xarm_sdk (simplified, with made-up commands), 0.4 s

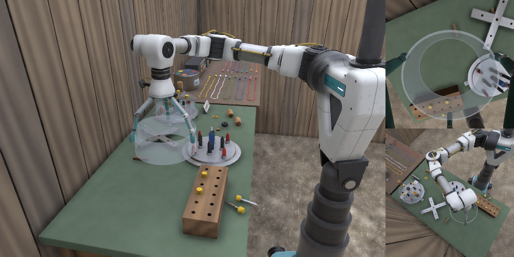R 569 -123 168, 1 0 -100, -90 -44 -1, 175, tips 0 -114 187, 98 56 188, -97 56 188. Base. Camera 489 738 625, -2 -89 -45, -100 3 -2
arm.set_servo_cartesian([568.6, -122.8, 167.7, -179.4, -0.2, -63.8])
arm.set_gripper_position(850)
arm.move_thumb(0.0, -113.6, 186.6)
arm.move_index(98.0, 56.5, 187.5)
arm.move_middle(-97.4, 56.1, 187.8)
base.move(0.0, 0.0, 0.0)

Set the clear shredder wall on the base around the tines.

arm.set_servo_cartesian([483.2, -193.5, 187.2, -180.1, -0.1, -63.8])
arm.move_thumb(0.0, -101.8, 191.6)
arm.move_index(81.6, 46.7, 195.4)
arm.move_middle(-81.6, 46.7, 194.8)
base.move(0.0, 0.1, 0.0)
